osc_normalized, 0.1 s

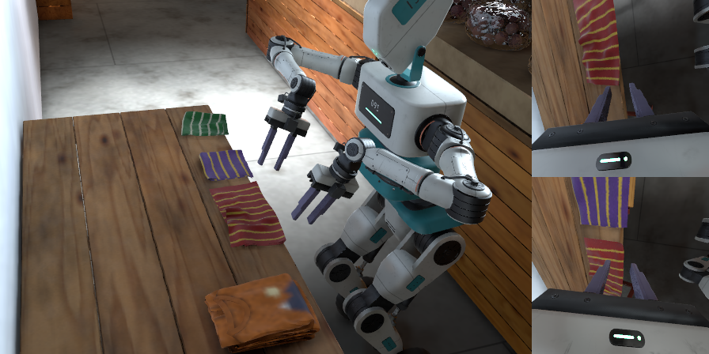R 430 -96 886, 42 17 -89, -91 13 -40, 47. L 431 194 888, 42 -22 -88, -90 0 -43, 43. Base. Camera 1015 1431 1864, -30 -79 -53, -95 32 6

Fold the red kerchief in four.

[0.011, -0.007, -0.032, -0.012, -0.063, 0.061, 0.32, 0.013, -0.025, -0.037, 0.000, -0.048, 0.007, 0.33, 0.000, 0.000, 0.000]
